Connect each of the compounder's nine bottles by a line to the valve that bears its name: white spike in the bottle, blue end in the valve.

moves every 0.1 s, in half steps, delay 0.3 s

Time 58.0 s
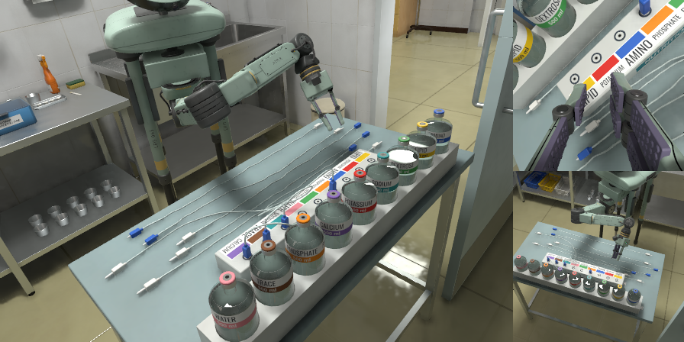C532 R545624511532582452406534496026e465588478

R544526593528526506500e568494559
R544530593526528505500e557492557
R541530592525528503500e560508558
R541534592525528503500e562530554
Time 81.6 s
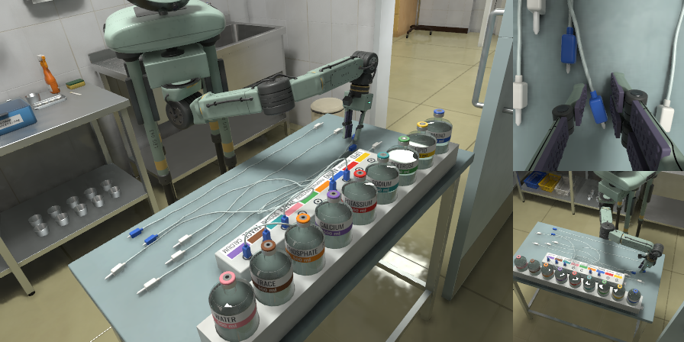C532 R565659550483597482426499567026e502600509

R499504498518502481500
R499506498523504477500
R499508498526504478500e456512436
R499508498523502480500
R499506498518502484500
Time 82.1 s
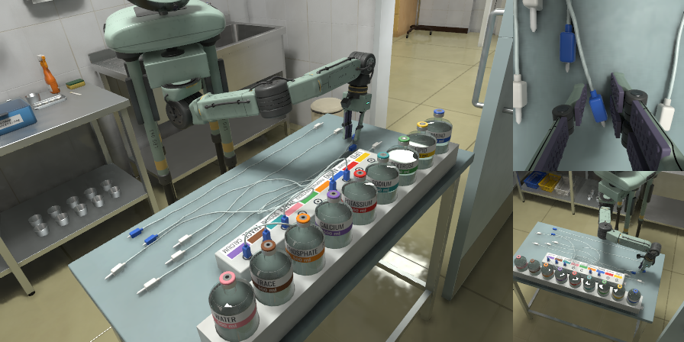C532 R565659550490599488426500567026e499601504

hold
R500502500503500498500
R500500500
hold
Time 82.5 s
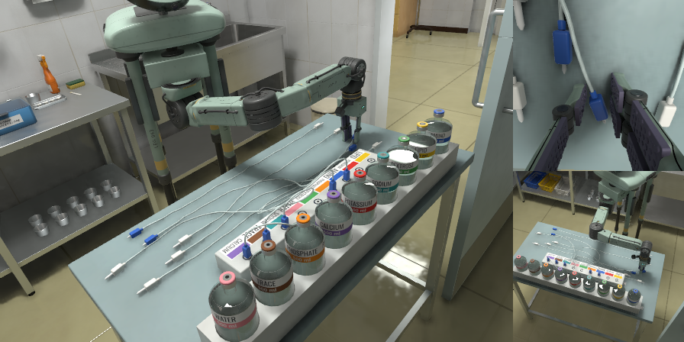C532 R565661550504600504428500569026e491604492

hold
hold
R503500500497486502500
R507500502494472502500
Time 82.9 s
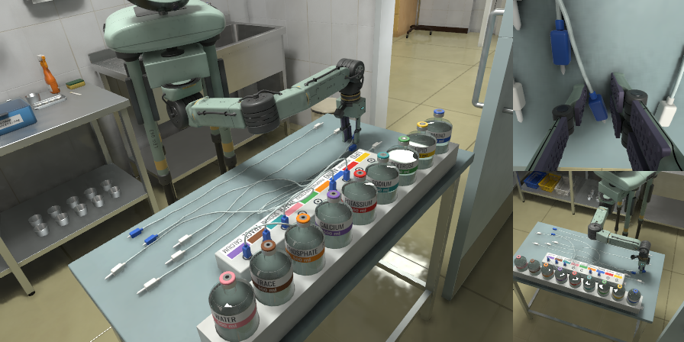C532 R565661550505600506428500569026e490605491

R508500504494466502500
R508498504494468502500
R507498502495474504500
R505500504497480502500
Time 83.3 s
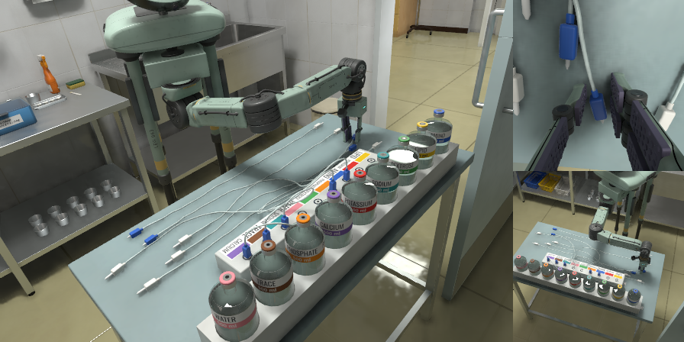C532 R566661550504600504419501559026e491605493

R503500500498490501500
R500500500
hold
R500500500500500500474
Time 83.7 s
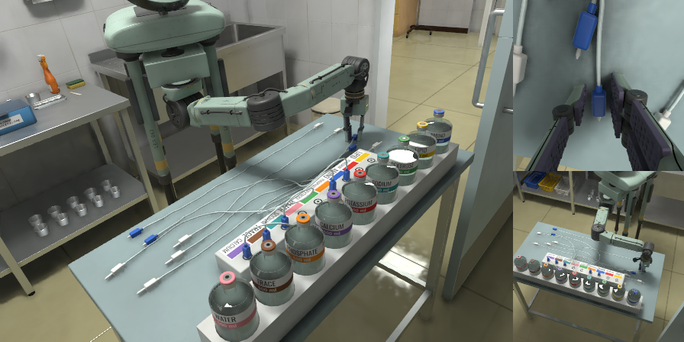C532 R567661551501600501410501544026e494605496

R500500500
hold
hold
hold
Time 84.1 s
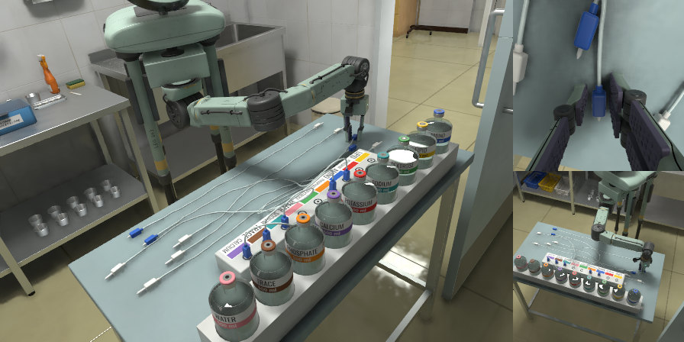C532 R567661550501600501410501543018e494605496

hold
hold
hold
R502480496493494498500e500476507
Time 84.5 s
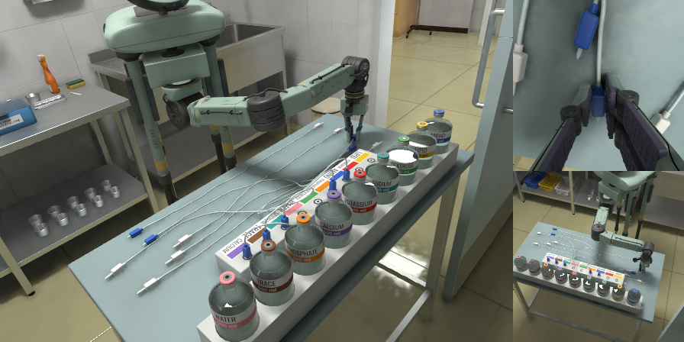C532 R567661551501600501410501543014e494605496

R503460490486490495500
R503442480480484493500
R504434469473482491500
R505430461470480490500e489444511
